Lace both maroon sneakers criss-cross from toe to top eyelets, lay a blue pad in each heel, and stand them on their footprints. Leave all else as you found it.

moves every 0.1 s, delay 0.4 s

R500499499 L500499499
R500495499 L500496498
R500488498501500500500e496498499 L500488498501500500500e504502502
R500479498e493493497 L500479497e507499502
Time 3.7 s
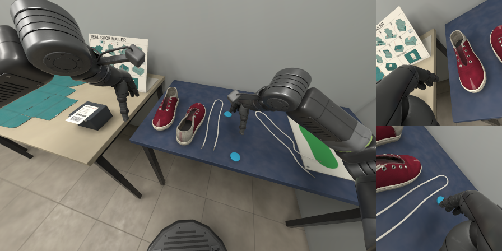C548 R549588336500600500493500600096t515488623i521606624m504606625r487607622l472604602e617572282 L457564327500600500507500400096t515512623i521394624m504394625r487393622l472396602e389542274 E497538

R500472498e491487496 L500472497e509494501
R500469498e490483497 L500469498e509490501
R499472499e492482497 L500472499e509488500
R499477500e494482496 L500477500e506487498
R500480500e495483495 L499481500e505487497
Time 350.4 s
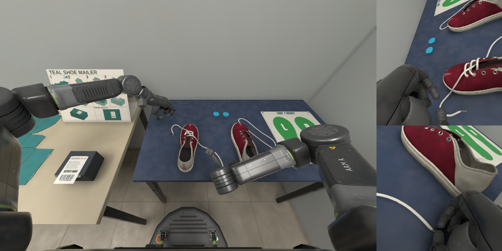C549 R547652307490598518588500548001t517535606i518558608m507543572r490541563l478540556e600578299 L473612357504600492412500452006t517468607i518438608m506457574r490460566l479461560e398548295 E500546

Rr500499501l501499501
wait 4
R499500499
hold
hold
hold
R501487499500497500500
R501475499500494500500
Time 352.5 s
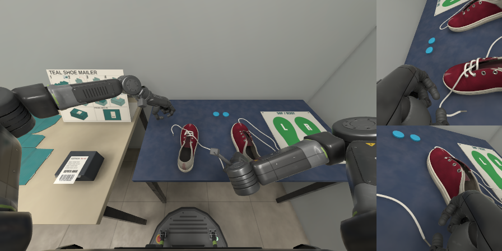C549 R546637309484598514563499578005t517532606i518561608m507543574r490540566l479539559e610566295 L473612357504600492412500452006t517468607i518438608m506457574r490460566l479461560e398548295 E500546

R497492517501481498500
R496492518501481499500
R497492518500481499500e513495485
R497492518500480499500
R497492517500480499500
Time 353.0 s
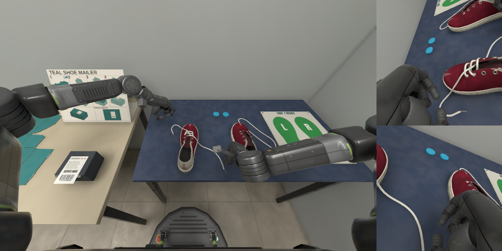C549 R545633317483598508532498595005t517532606i518561608m507543574r490540566l479539559e617557290 L473612357504600492412500452006t517468607i518438608m506457574r490460566l479461560e398548295 E500546

R496492517501480498500
R496492517501480498500
R496492517500480498500
R497492517500481499500e501492498
R496492517500481499500e500492500
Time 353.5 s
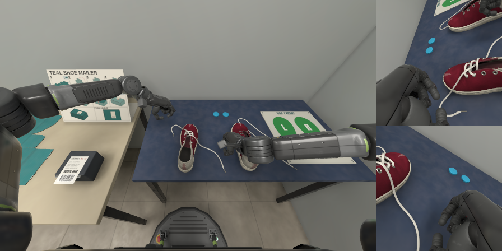C549 R543630326483599502499497600005t517532606i518561608m507543574r490540566l479539559e622552284 L473613357504600492412500452006t517468607i518438608m506457574r490460566l479461560e398548295 E500546

R496492517501480499500e498491502
R496491517501480498500e494489506
R496492517500480498500e492489508
R496491518500480498500e490489510
R496491518501480498500e490491510
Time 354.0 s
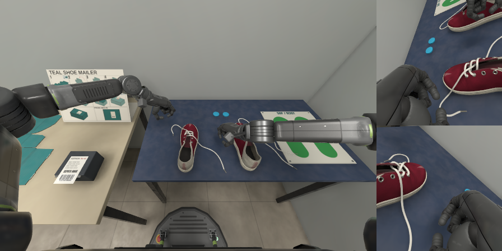C549 R541626335486599498465497594005t517532606i518561608m507543574r490540566l479539559e622547284 L473613357504600492412500452006t517468607i518438608m506457574r490460566l479461560e398548295 E500546

R497493517501480498500e491499510
R496492517501480499500e491503510
R496492516500480499500
R495492515500481499500
R496494513500482499500
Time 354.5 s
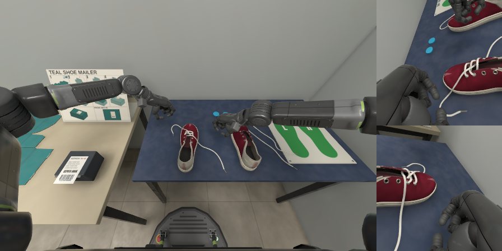C549 R539623344491599495436498577005t517532606i518561608m507543574r490540566l479539559e618542287 L473612357504600492412500452006t517468607i518438608m506457574r490460566l479461560e398548295 E500546

R497495509500487499500
R498495506501492499500
R499497503501495500500
R499497503501495500500
hold
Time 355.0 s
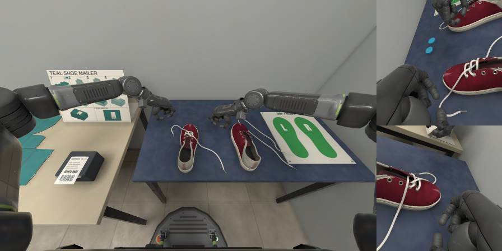C549 R537620353494600492415499553005t517532606i518561608m507543574r490540566l479539559e614547292 L473613357504600492412500452006t517468607i518438608m506457574r490460566l479461560e398548295 E500546

hold
hold
hold
R491495500497500501500 L501509502499501499500
R481492501493500503500 L502521507497502499500
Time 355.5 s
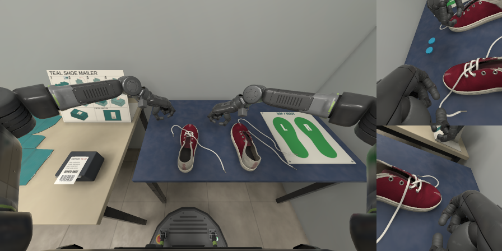C549 R537619355496600493411499545005t517532606i518561608m507543574r490540566l479539559e612550294 L473613357504600492412500452006t517468607i518438608m506457574r490460566l479461560e398548295 E500546

R472490503490500505500 L502534512495504498500
R470490503490500505500e478502517 L502540515495504498500
R474491502491500504500 L503544515494505497500e527535514
R480491501493500503500 L503544515494505497500e533535514
R489494499 L504542514495505497500
L504538512496504498500
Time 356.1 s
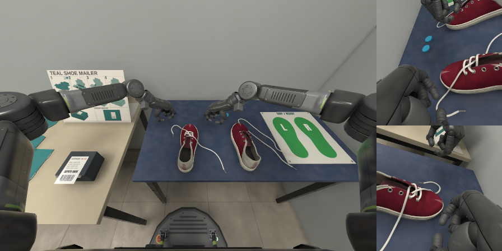C549 R530617355492599485411500546005t517532606i518561608m507543574r490540566l479539559e607551298 L474620360505599488411499454006t517468607i518438608m506457574r490460566l479461560e402555298 E500546

L503529509497503499500
R501499499 L501519506498502499500
L500509502
hold
hold
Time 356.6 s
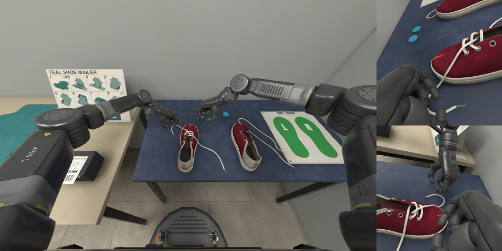C549 R522614355488596475411501545005t517532606i518561608m507543574r490540566l479539559e601550302 L476641366509597478407500462006t517468607i518438608m506457574r490460566l479461560e418571303 E500546

hold
hold
hold
L499499500
hold
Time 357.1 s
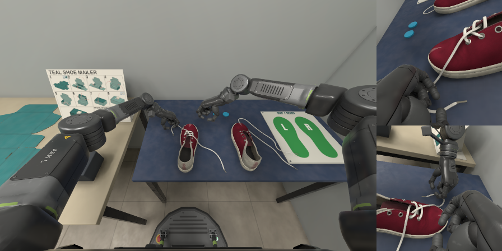C549 R522614355488596475411501546005t517532606i518561608m507543574r490540566l479539559e601550302 L476647368509597476407500464006t517468607i518438608m506457574r490460566l479461560e424576305 E500546

L499498500
hold
hold
hold
L500508498
L501516497
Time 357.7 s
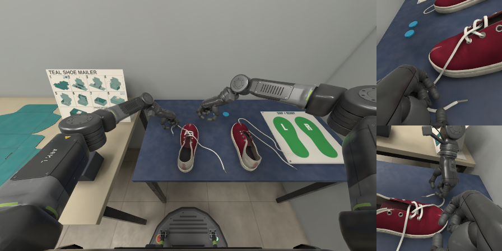C549 R522614355488596475411501546005t517532606i518561608m507543574r490540566l479539559e601550302 L475647368509597476407500464006t517468607i518438608m506457574r490460566l479461560e425576305 E500546

L501518497
L500511499
L499504499
hold
L500500498
Lt500498500i500503500
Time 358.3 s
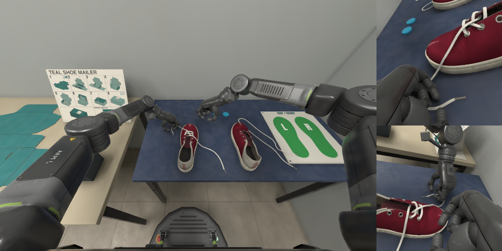C549 R522614355488596475411501546005t517532606i518561608m507543574r490540566l479539559e601550302 L476652368509597476407500464006t517468607i518438608m506457574r490460566l479461560e427579304 E500546

Lt500496500i501505500
Li501505500
Lt500497500i501505500
Li500505500
Lt500498500i500505500
Lt500498500i500505500
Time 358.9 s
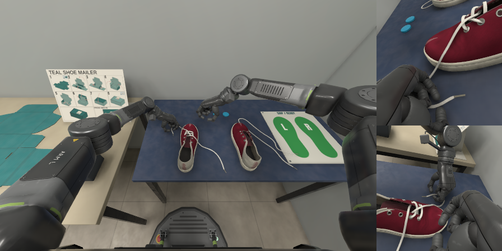C549 R522614355488596475411501546005t517532606i518561608m507543574r490540566l479539559e601550302 L476653368509597476407500464003t517466606i518440608m506457574r490460566l479461560e428580305 E500546

Lt500497500
Lt500497500
Lt500496500i501503499
Lt500496500i501504498
Lt500496500
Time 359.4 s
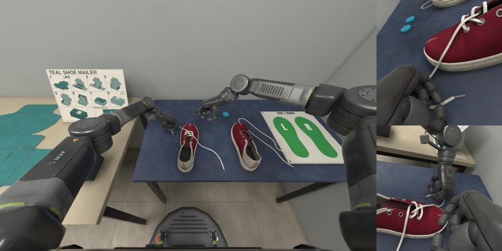C549 R522614355488596475411501546005t517532606i518561608m507543574r490540566l479539559e601550302 L476653368509597476407500464000t518463606i519447608m506457574r490460566l479461560e428580304 E500546

Lt500499499i500503498
Lt500496497i501505496m500500498r500500497l500500498
Lm500500497l501500497
Li501505497r500500497
Lm500500497r500500497l501500497
Lm500500497r500500497
Lm500500497r500500497l500500498
Lm500500497r500500497l500500498
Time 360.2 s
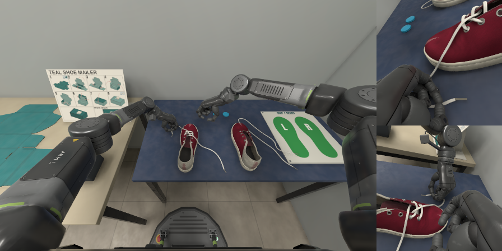C549 R522614355488596475411501546005t517532606i518561608m507543574r490540566l479539559e601550302 L476653368509597476407500464000t518461606i520448608m506457572r490460564l479461558e428580304 E500546

L500492498m500500497r500499498l500499498
R500499500500500501500 L500479498501498501500
L501470497502493502500t500496498m500499498r499499499l500499499e471475499
L501471495503487504500t500497499i500504498m500499500r499499500
L501477492504483505500l500500501
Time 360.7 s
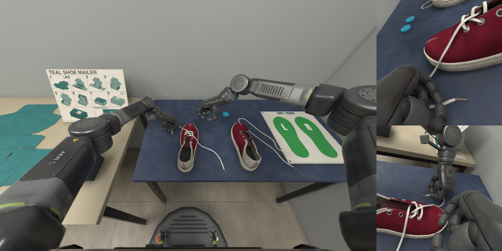C549 R522614355488596475411501546005t517532606i518561608m507543574r490540566l479539559e601550302 L476653368509597476407500464000t518461606i520448608m506457567r490460559l479461554e428580304 E500546

L502481491504481505500m500500502r500499501
L503482491504480505500r500500501
L504483491505480506500e493455501
L504483491505480506500e501451502
L503484491504480505500t500496498i501505497e507456502
